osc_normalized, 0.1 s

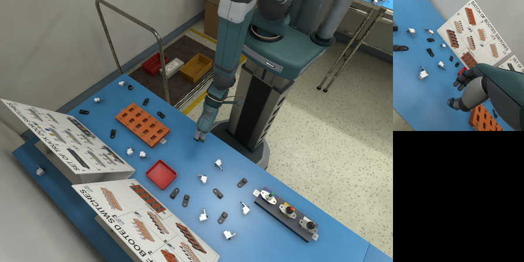R 460 80 108, 2 -6 -100, 97 25 0, 31, tips 15 24 124, 24 70 125, 6 69 125. Base. Camera 812 384 870, -38 -37 -85, -72 69 2

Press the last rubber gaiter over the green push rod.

[0.010, -0.181, -0.007, -0.006, -0.002, -0.099, 0.36, 0.000, 0.000, 0.000, 0.000, 0.000, 0.000, 0.000, 0.000, 0.000, 0.000, 0.000, 0.000]
